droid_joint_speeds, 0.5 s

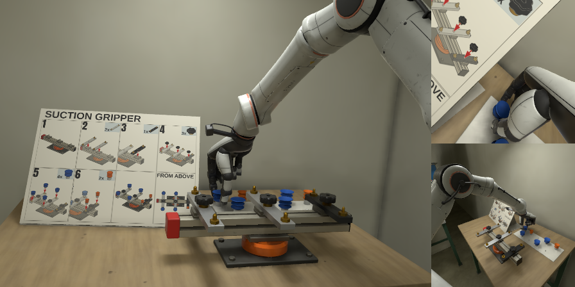R joints 14 41 83 -5 22 -5, 798 -168 43, 0 0 -100, 97 -25 0, 26, tips 21 34 177, 22 100 178, 9 62 106, -14 58 93, -30 55 84. Torso joints 535. Base. Camera -34 497 363, 78 -60 -16, -60 -80 6

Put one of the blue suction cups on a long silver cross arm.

[0.00, 0.00, 0.00, 0.00, 0.00, 0.00, 0.99, 0.002, 0.011, -0.003, 0.002, -0.011, -0.003, 0.000, -0.001, -0.011, 0.000, 0.000, -0.007, 0.000, 0.002, -0.007, 0.000, 0.000, 0.000, 0.000]
